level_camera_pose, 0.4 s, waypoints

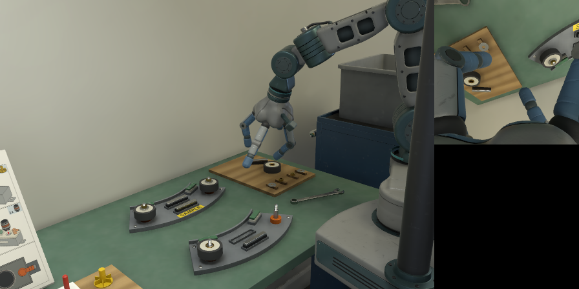R 112 434 1173, -22 95 23, -86 -30 40, 66, tips 0 -42 157, 124 0 138, 0 43 158, -124 0 139. Camera 582, -1 34 94, 100 4 0
R528608543478595523414470540066t500500500i500500500m500500500r500500500

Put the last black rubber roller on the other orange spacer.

R537617581490598519412482545066i499500501
